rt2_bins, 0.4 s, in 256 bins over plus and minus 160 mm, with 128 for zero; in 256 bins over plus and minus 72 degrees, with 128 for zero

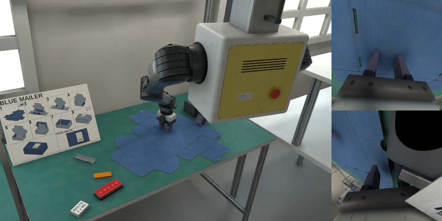R 550 -192 826, -25 43 -87, 45 -74 -50, 38. L 552 23 815, 2 -3 -100, -85 -52 0, 39. Base. Camera -767 589 1733, 80 -34 -49, -35 -93 7

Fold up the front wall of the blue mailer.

0 122 137 130 128 128 127 152 128 128 128 128 128 128 147 128 128 128
